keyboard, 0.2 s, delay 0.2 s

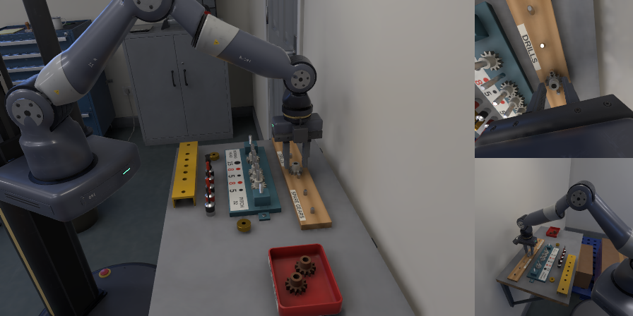R 115 458 753, -1 100 0, 100 1 7, 34. Base. Camera 502, -3 50 87, 100 7 0

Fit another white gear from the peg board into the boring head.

-
